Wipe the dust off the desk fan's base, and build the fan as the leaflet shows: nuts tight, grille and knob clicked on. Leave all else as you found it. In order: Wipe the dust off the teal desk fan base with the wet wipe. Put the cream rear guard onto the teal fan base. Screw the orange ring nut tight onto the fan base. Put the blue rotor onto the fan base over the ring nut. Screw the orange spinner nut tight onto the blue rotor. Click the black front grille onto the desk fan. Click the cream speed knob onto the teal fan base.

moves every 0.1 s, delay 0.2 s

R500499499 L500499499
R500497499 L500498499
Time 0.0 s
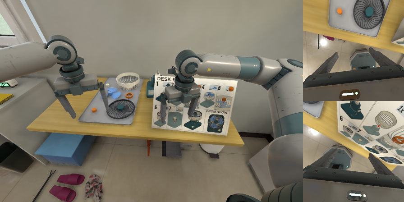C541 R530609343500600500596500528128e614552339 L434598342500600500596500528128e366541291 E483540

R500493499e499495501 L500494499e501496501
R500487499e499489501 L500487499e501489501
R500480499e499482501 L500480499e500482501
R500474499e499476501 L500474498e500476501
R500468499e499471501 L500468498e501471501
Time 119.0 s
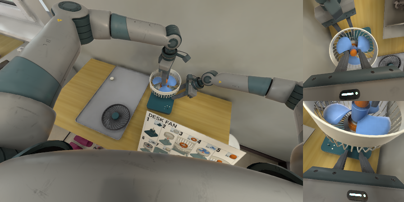C561 R537676360442580512520500598046e633587299 L520641362500600500468500405038e438555351 E506560

L499500500500425500500
L498500501500425500500
L499500500500426500500e501502500
L498500501500425500500
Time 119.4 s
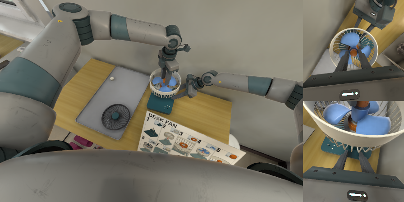C561 R537676360442580512520500598046e633587299 L520641362500600500549500413038e438556351 E506560

L499499500500425500500
L499500500500425499500e500503500
L499500500500425499500
L499500500500426499500
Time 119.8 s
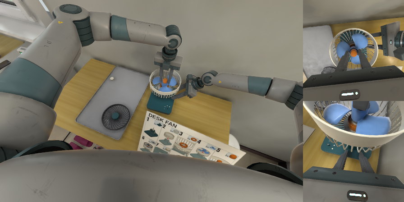C561 R537676360442580512520500598046e633587299 L520641362500600500597500477038e438557351 E506560

L499500500500438500500
L499500500500460500500
hold
hold
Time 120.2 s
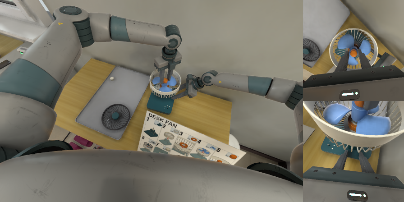C561 R537676360442580512520500598046e633587299 L520641362500600500586500551038e437558351 E506560

L498500501500498500462
hold
hold
L499500500
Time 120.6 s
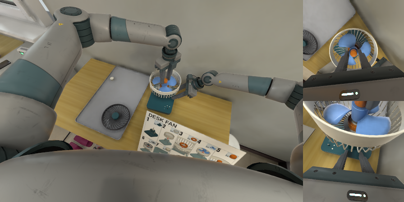C561 R537676360442580512520500598046e633587299 L520641362500600500580500560038e437558351 E506560

hold
hold
hold
hold
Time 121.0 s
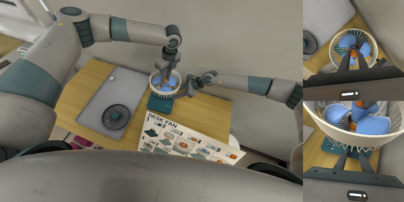C561 R537676360442580512520500598046e633587299 L520641362500600501580500560027e437558351 E506560

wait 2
L499500500500523500500e500497500
L499500500500546500500
L499500500500564500500
L499500499500571500500e500497500
L498500499499574500500
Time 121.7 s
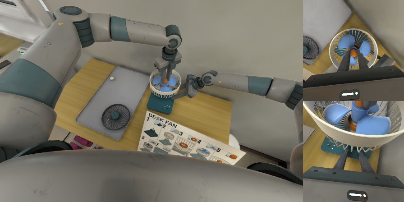C561 R537676360442580512520500598046e633587299 L520641362500600501590500543027e437557351 E506560

L498500499500575500500
L498500499500575500500e501496500
L498500499500575500500
L497500499500575500500
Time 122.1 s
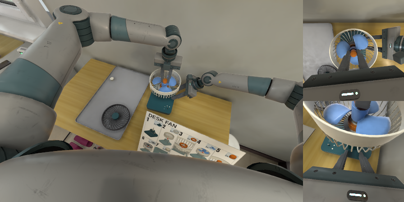C561 R537677360442580512520500598046e633587299 L520642362500600500594500466027e437557350 E506560

L497500500500575500500
L497500500500575501500e501498500
L497500500500575501500
L496500501500575500500
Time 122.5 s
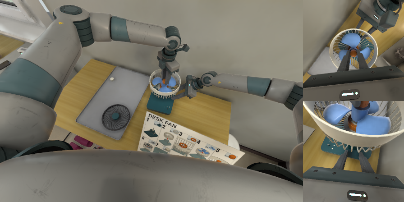C561 R537677360442580512520500598046e632588299 L520642362501600500538500408027e437557351 E506560

L496500501500575500500e502497501
L496500501500575500500e502496500
L496500502501575500500e502496501
L497500502501575500500e501497500
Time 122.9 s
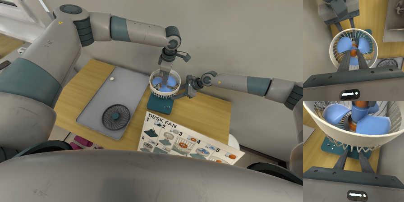C561 R537677360442580512520500598046e633587299 L520642362500600500457500410027e437556351 E506560

L497500502501575500500
L497500502501575500500
L497500502500575500500
L498500503500575499500e499497500
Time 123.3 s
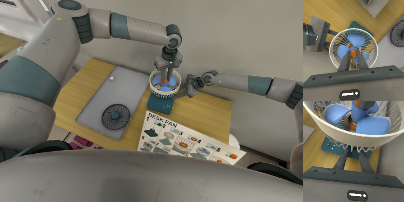C561 R537676360442580512520500598046e633587300 L520641362500600499404500471027e438554351 E506560

L498500503500575499500
L498500502500575499500
L499500502500572499500
L499500502500552499500
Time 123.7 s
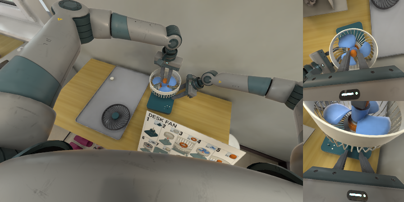C561 R537676360442580512520500598046e633587300 L520641362499600500414500551027e438554351 E506560

L499500502500530499500
hold
hold
hold
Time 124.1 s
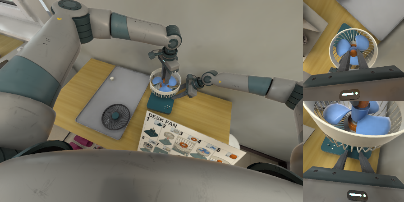C561 R537676360442580512520500598046e633587300 L520641362499600500461500592027e438554351 E506560

hold
hold
L499500502500500500511
hold
hold
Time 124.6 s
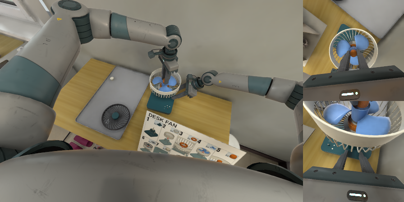C561 R537676360442580512520500598046e633587300 L520641362500600500464500593027e438554351 E506560

hold
L499500499500487499500e500499500
L499500500500466499500
L499500500500446500500e501498500
